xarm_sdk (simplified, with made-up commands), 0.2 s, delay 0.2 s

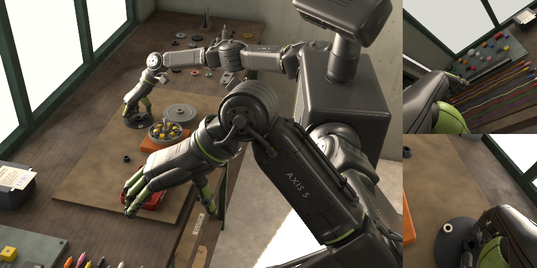R 607 -398 12, -9 13 -99, 84 54 -1, 12, tips 17 27 107, 17 65 108, 6 43 68, -9 40 60, -21 39 55. L 327 440 457, 0 0 -100, -100 0 0, 96, tips 15 12 123, 21 -106 124, 4 -106 125, -13 -107 122, -28 -104 102. Base. Camera 227 951 976, 9 -80 -59, -99 -12 1
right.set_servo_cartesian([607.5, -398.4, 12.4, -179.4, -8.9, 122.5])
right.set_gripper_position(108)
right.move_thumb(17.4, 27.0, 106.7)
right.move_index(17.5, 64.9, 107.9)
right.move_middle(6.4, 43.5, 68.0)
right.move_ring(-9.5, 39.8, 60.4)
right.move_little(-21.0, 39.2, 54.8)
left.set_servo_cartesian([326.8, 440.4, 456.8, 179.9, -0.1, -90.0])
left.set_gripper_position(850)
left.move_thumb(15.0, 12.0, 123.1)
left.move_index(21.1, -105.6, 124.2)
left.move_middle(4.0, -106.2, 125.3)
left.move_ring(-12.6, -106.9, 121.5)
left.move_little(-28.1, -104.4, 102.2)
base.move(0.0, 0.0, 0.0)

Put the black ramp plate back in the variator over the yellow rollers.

right.set_servo_cartesian([606.8, -397.2, 19.1, -179.3, -8.9, 123.0])
right.set_gripper_position(0)
right.move_thumb(17.4, 37.0, 102.8)
right.move_index(19.4, 53.9, 102.9)
right.move_middle(6.5, 43.5, 63.1)
right.move_ring(-9.4, 40.7, 57.5)
right.move_little(-21.1, 40.5, 51.5)
left.set_servo_cartesian([327.2, 440.4, 456.8, 179.9, -0.1, -90.0])
base.move(0.0, -0.2, 0.0)
